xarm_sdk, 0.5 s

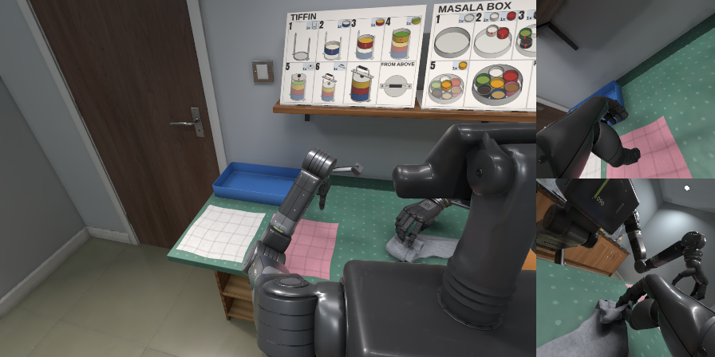R 478 -110 835, -31 41 -86, -53 68 51, 0, tips 10 46 122, 25 51 125, 4 61 125, -13 51 122, -28 53 109. L 550 158 932, 0 0 -100, -100 0 0, 60, tips 15 -9 124, 21 -84 126, 4 -84 125, -12 -85 122, -28 -87 109. Base. Camera -196 194 1509, 82 15 -55, 14 -99 -7
right.set_servo_cartesian([477.8, -110.4, 834.6, 149.3, 0.2, -142.2])
right.set_gripper_position(0)
right.move_thumb(10.5, 46.1, 121.6)
right.move_index(25.4, 50.8, 125.4)
right.move_middle(3.9, 60.8, 124.7)
right.move_ring(-12.6, 51.3, 122.0)
right.move_little(-28.1, 53.0, 109.5)
left.set_servo_cartesian([549.7, 158.3, 932.4, -180.0, 0.1, -90.1])
left.set_gripper_position(534)
left.move_thumb(15.0, -9.1, 124.4)
left.move_index(20.8, -84.4, 125.5)
left.move_middle(3.8, -84.4, 125.4)
left.move_ring(-12.2, -85.0, 121.9)
left.move_little(-28.1, -86.7, 109.3)
base.move(0.0, 0.0, 0.0)

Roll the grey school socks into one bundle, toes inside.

right.set_servo_cartesian([489.9, -123.6, 821.3, 145.7, -0.1, -143.1])
right.move_thumb(17.6, 64.0, 113.4)
right.move_index(20.1, 37.7, 119.7)
right.move_middle(4.6, 54.4, 121.8)
right.move_ring(-12.6, 50.4, 121.9)
right.move_little(-27.1, 52.2, 109.5)
left.set_servo_cartesian([549.7, 158.5, 932.0, -180.0, 0.0, -90.1])
left.set_gripper_position(533)
left.move_thumb(15.0, -9.2, 124.4)
left.move_index(20.8, -84.6, 125.5)
left.move_middle(3.6, -83.9, 125.5)
left.move_little(-28.0, -86.8, 109.2)
base.move(0.1, -0.2, 0.0)
